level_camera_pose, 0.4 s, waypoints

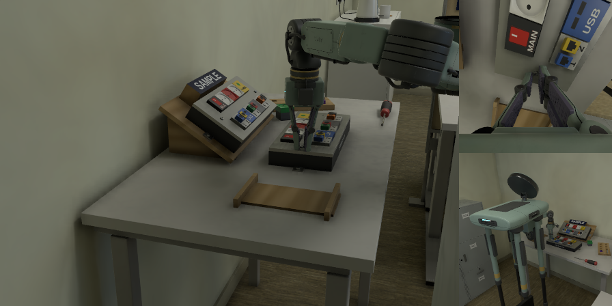R 164 402 1147, 0 100 0, 100 0 -4, 11. Base. Camera 464, -1 35 94, 100 1 0
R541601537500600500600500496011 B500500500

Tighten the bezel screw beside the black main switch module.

R541601537500600500600500497000
